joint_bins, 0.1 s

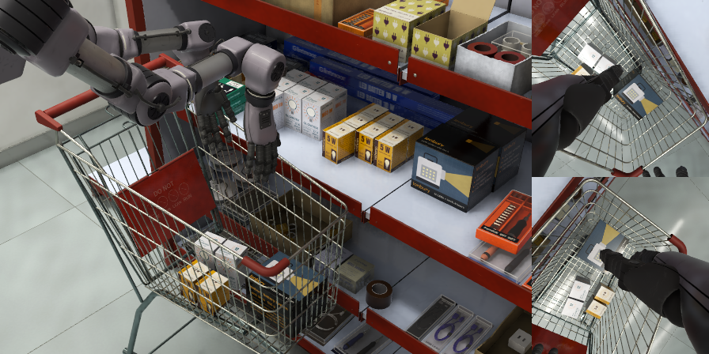R joints 36 -15 50 -3 -91 101, 568 -64 559, -5 72 -69, -8 -69 -72, 40, tips 68 88 87, 30 138 102, 5 148 107, -20 140 103, -43 118 90. L joints 42 -13 38 21 -78 94, 597 0 568, -2 -92 -38, 0 -38 93, 28, tips 56 -104 74, 30 -140 101, 5 -153 102, -20 -145 97, -44 -119 89. Torso joints 692. Base. Camera -346 -1094 1417, 56 60 -57, 71 -70 -3

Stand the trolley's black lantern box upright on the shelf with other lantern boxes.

128 128 128 128 128 128 107 128 128 128 128 128 128 128 128 128 128 128 128 128 128 128 127 128 129 128 127 128 75 128 128 128 128 128 128 128 128 128 128 128 128 128 128 128 128 132 110 130
